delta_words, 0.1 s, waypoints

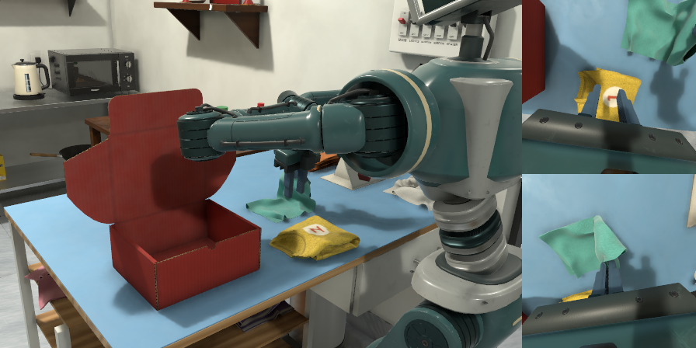R 115 459 1312, 14 99 10, 77 -17 62, 2. L 96 435 1115, -3 99 16, 77 -8 63, 30. Base. Camera 570, 1 33 94, 100 -3 0

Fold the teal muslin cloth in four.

R left 25 down 10 near 20 tipnear 2 tipleft 3 close 2 L left 1 tipaway 0 B500500500
